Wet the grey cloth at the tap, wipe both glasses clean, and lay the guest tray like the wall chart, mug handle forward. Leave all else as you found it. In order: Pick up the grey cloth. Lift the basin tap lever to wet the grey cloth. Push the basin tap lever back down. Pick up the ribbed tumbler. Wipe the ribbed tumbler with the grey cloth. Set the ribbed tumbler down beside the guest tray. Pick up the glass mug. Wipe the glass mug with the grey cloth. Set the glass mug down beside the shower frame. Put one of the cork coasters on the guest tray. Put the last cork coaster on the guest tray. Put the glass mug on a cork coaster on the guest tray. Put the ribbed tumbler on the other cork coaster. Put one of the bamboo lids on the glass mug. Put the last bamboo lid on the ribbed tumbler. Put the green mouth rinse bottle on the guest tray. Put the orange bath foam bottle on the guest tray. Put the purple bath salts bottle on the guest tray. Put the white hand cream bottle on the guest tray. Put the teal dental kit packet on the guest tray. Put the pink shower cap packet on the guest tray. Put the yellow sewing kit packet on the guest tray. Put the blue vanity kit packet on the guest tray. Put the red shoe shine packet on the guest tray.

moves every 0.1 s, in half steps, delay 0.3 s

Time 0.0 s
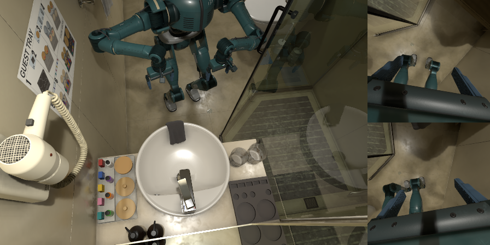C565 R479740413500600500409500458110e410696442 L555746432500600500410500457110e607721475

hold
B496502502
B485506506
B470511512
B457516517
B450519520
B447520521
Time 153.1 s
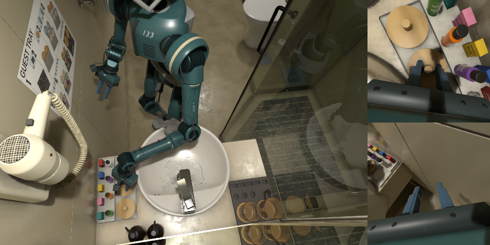C565 R407736392458574448422500562035e415742477 L438774288480592466414501551025e514729343

L500500500500500500493
hold
L500494500500500500493
L500470500500500500504
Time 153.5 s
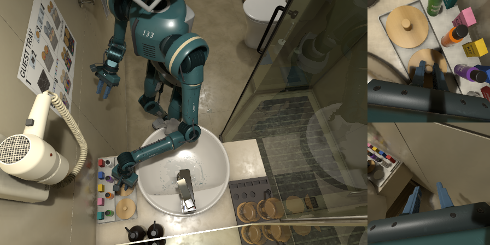C565 R407736392458574448422500562035e415742477 L438774288480592466414501551017e514729343

L500448500
L500460500
L500486500
hold
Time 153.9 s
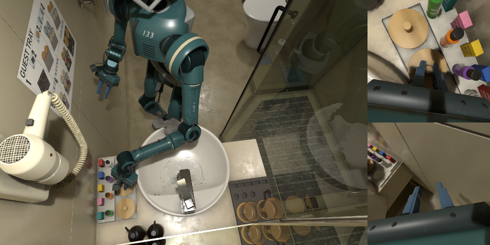C565 R407736392458575448422500562035e415742477 L438769288480592466414501551017e514728342

hold
hold
hold
L503460503
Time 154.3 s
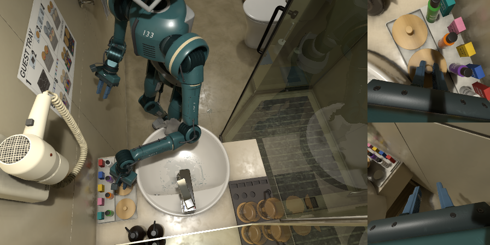C565 R407736392458575448422500562035e415742477 L438766288480592466414501551017e514727341

L510420506500496500500
L525392514500492500500
L543392524501490498500
L575420536501486498500
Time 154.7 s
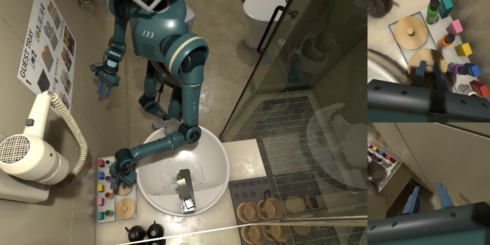C565 R407736392458575448422500562035e415742477 L438760288480592465414500550017e514727341

L605456547501482498500
L623486554500482500500
L627504555501480498500
L628512551501480498500e625484551
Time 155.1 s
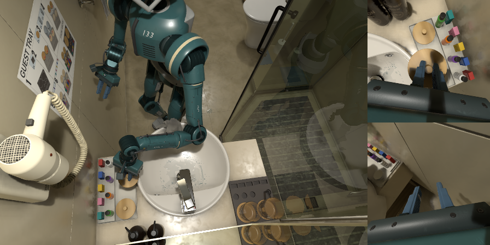C565 R407736392458575448422500562035e415742477 L450741294483592464409500542017e519724338

L629510546501478498500e626474562
L633508539501478498500
L635508528501476498500
L637506510501474498500
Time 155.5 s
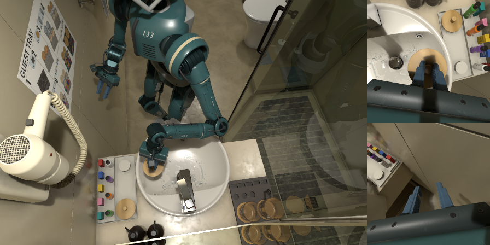C565 R407736392458575448422500562035e415742477 L477741305488592462404500529017e544724347

L639502496501474498500
L637500479501472498500
L635500467500472497500
L630498454500472497500
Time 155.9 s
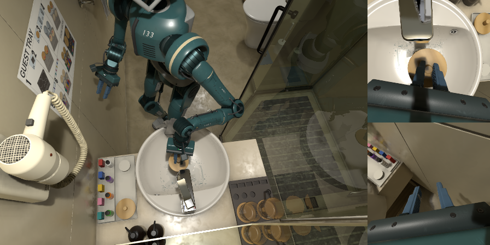C565 R407736392458574448422500562035e415742478 L506742310494592462401499512017e564721368

L628496444500470500500
L625496436500470500500
L620494432498472499500
L619492431500472497500e512478465
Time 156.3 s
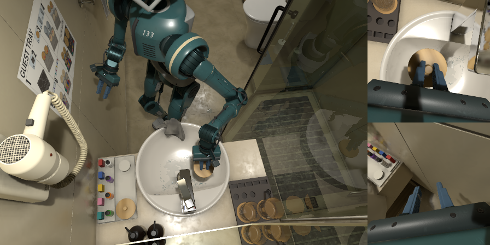C565 R407736392458574448422500562035e415742478 L534741302503592462400500492017e569720381

L620492429501472498500e511472457
L620492429500472500500e508472451
L617494430498472499500e505470446
L617494430498472499500e502462440
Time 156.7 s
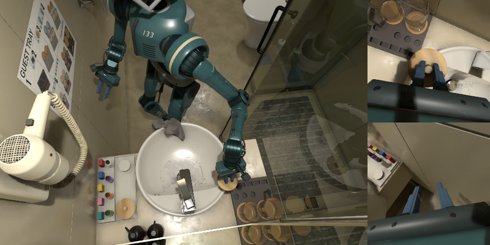C565 R407736392458575448422500562035e415742478 L559740287511592463404500471017e571717376

L619492431498472499500e500454433
L622496436498474499500
L615502444498476499500
L589514461498482499500
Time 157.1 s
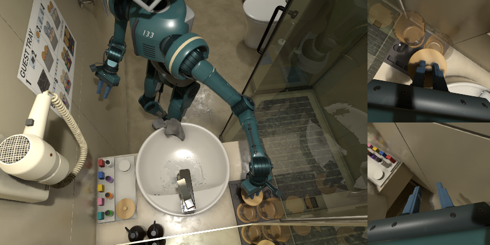C565 R407736392458574448422500562035e415742477 L584738272517593467412499453017e572710364

L558524479500490497500
L531518492
hold
hold
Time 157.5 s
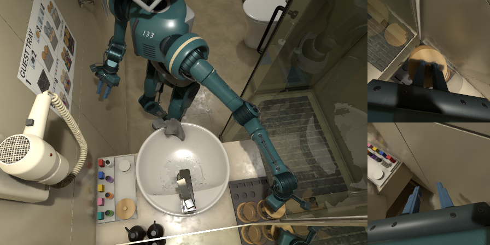C565 R407736392458574448422500562035e415742477 L605740262522593469420499440017e570700350

hold
L499506502
L497512503
L497512503
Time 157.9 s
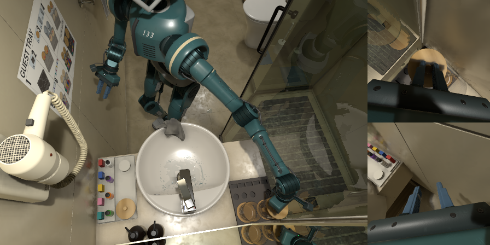C565 R407736392458574448422500562035e415742477 L608741261523592469420500439017e569698349

L499510502
L500510500
L500510500
L500508500
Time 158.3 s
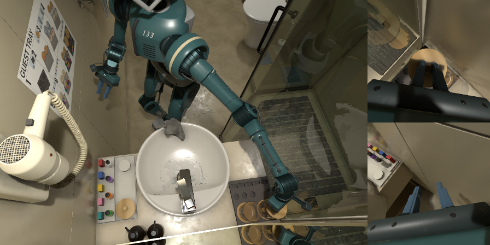C565 R407736392458574448422500562035e415742477 L607743262524592469420500439017e569700349

L500506500500500500514
hold
hold
hold
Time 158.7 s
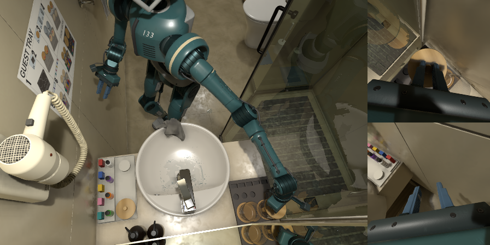C565 R407736392458574448422500562035e415742477 L607745262523592469420500439018e569700349

hold
hold
L487478512500502500500
L469458526500506500500
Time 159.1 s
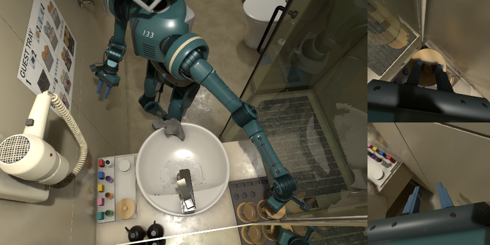C565 R407736392458574448422500562035e415742477 L607746262523592469420500439031e569700349

L441464549500514500500
L414482565500524500500e517546581
L397494572500532500500e513546586
L389498570500540500506
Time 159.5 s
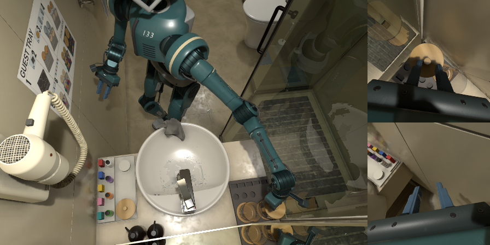C565 R407736392458574448422500562035e415742477 L603740265523592468418500442031e570702353

L384502569502544501500
L384502569502544501500
L384504569502546501500
L381504569502546501500e499514552
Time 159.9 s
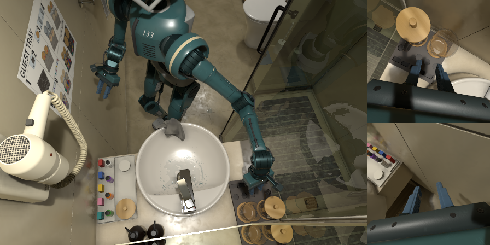C565 R407736392458575448422500562035e415742477 L580739280515592463407501464037e573712370

L381504569502546501500
L383504570502546501500
L381504566502546501500
L380502565502546501500
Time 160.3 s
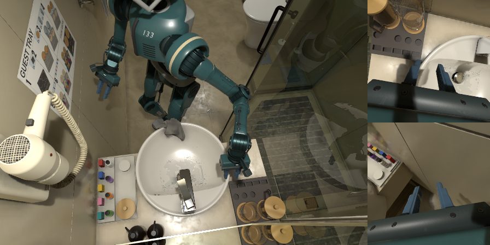C565 R407736392458575448422500562035e415742477 L555739295502592461400501497037e572717383

L375502555502544501500
L371504541502542501500
L368504520502536501500
L367504501502532501500
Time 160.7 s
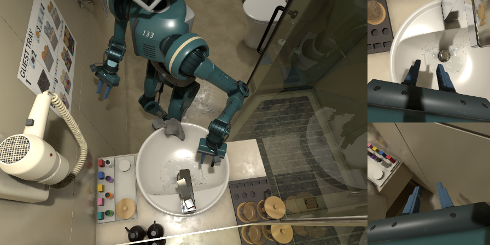C565 R407736392458574448422500562035e415742477 L530740310489592463404501529037e571719390

L371504475500526500500
L376504450499518502500
L389504430500510503500
L399502415
